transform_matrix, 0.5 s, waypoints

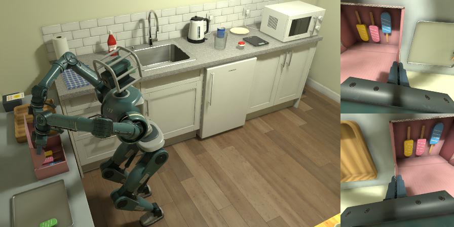R 521 -69 1008, 35 3 -94, -13 99 -1, 2. L 524 167 1008, 36 -6 -93, 17 99 1, 2. Base. Camera 390 1397 2000, -35 -73 -59, -90 44 0
right matrix: -0.927 -0.129 0.351 0.521 -0.125 0.992 0.034 -0.069 -0.353 -0.012 -0.936 1.008; gripper: 0.002
left matrix: -0.916 0.172 0.362 0.524 0.162 0.985 -0.058 0.167 -0.367 0.005 -0.930 1.008; gripper: 0.002
base: 0.000 0.000 0.000

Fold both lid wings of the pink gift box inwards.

right matrix: -0.827 0.180 0.532 0.500 0.177 0.982 -0.057 -0.057 -0.533 0.047 -0.845 0.995; gripper: 0.000
left matrix: -0.834 -0.137 0.535 0.501 -0.152 0.988 0.017 0.157 -0.531 -0.067 -0.845 0.994; gripper: 0.000
